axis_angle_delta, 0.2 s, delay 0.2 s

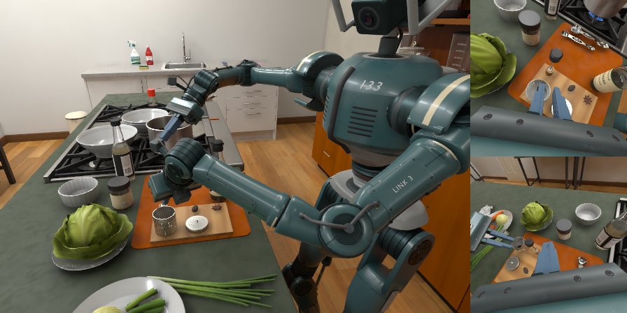R 535 -250 204, 72 31 -62, 39 -92 -1, 0. L 560 -74 109, 11 -61 -78, -98 -18 0, 16. Base. Camera 628 543 513, -33 -84 -44, -93 37 -1

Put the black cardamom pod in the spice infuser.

right position: 0.0 0.0 0.0
left position: -6.3 0.8 -2.7; rotation: -0.75 -0.10 -0.66 14.0
base: 0.0 0.0 0.0
